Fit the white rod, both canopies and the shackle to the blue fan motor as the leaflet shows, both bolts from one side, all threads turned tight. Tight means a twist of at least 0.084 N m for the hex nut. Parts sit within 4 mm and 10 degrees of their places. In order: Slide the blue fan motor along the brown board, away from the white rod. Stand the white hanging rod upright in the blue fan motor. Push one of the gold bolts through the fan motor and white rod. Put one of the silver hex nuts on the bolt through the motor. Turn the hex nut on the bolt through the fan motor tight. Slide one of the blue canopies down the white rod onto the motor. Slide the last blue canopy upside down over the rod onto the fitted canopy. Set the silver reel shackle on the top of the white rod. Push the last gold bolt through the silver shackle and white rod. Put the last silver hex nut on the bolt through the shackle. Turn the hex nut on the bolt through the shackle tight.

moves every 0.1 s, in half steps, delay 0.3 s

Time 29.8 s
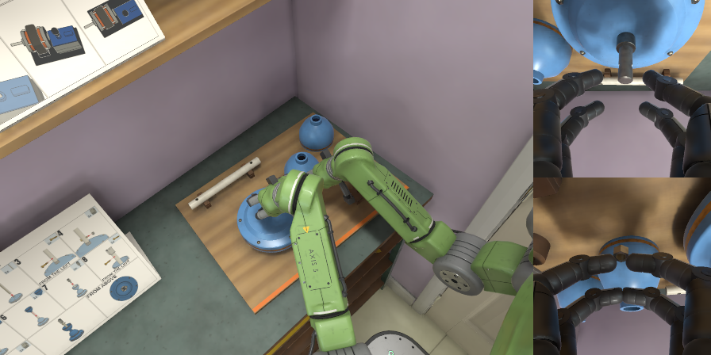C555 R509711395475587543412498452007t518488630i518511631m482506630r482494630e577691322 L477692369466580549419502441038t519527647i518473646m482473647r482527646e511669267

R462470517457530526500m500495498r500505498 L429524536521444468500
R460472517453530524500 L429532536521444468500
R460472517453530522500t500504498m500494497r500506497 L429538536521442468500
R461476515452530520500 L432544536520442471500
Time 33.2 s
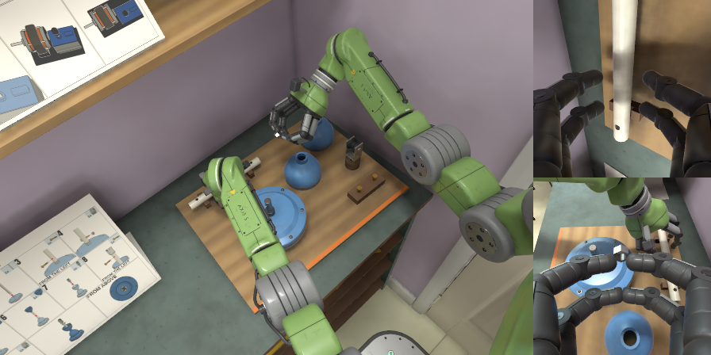C555 R487673398435558450439499579007t518488630i518512631m482506631r482494631e563652362 L435720395467584543551554434038t519527647i518473646m482473647r482527646e490662298

hold
hold
L500498497
hold
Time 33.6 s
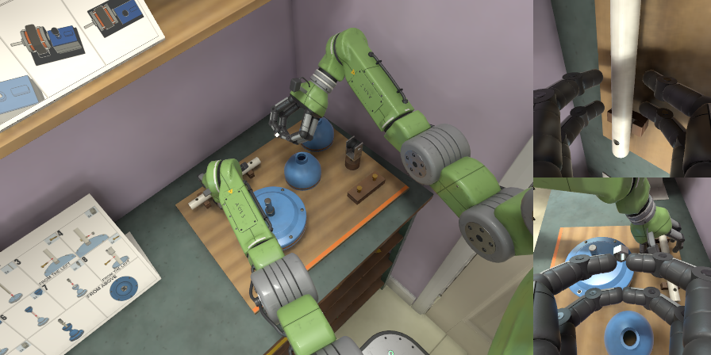C555 R486673398435558450439499579007t518488630i518512631m482506631r482494631e563652362 L433724397467584543552554434038t519527647i518473646m482473647r482527646e488661301

Lt500497500i500502500m500503500r500498500
Lt500495500i500505500m500505500r500495500
Lt500495500m500505500
Lt500495500i500505500m500505500r500495500
Lt500495500i500505500m500505500r500496500
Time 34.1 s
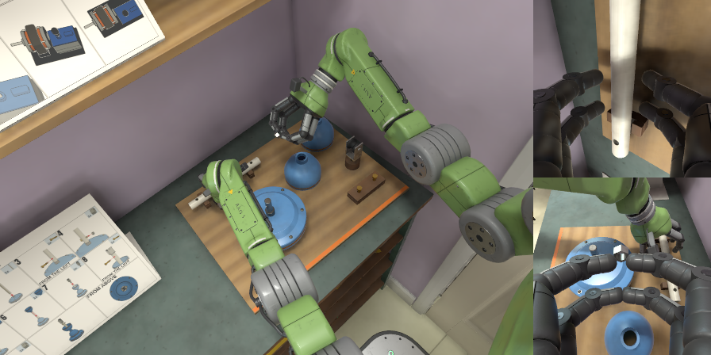C555 R487673398435558450439499579007t518488630i518512631m482506631r482494631e563652362 L433724397467584543552554434036t519526647i518474646m482474647r482526646e488661301

Lt500495500m500505500r500496500
Lt500495500i500505500m500505500r500496500
Lt500499500i500505500m500505500r500496500
Li500500501m500500499r500495500
